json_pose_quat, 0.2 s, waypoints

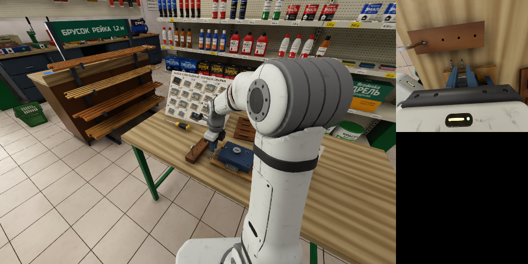R 503 59 52, 1 0 -100, 82 -58 1, 18. Base. Camera 9 148 563, 77 -2 -64, -3 -100 0
{"arm": {"position": [0.503, 0.059, 0.052], "rotation": [0.002, 0.888, 0.461, 0.003], "gripper": 0.018}, "base": [0.000, 0.000, 0.000]}

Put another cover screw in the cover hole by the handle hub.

{"arm": {"position": [0.502, 0.058, 0.023]}}
